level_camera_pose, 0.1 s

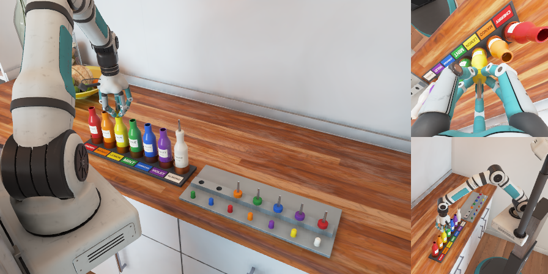R -324 592 1032, 0 100 0, 47 0 88, 21, tips 0 -19 145, 18 -6 145, 11 15 146, -11 15 146, -18 -6 146. Base. Camera 774, -1 57 82, 100 1 0
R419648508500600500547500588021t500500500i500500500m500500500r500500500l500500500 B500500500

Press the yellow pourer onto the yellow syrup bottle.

R419652508500600500547500588006t500514492i481505488m489484489r512484488l519505488
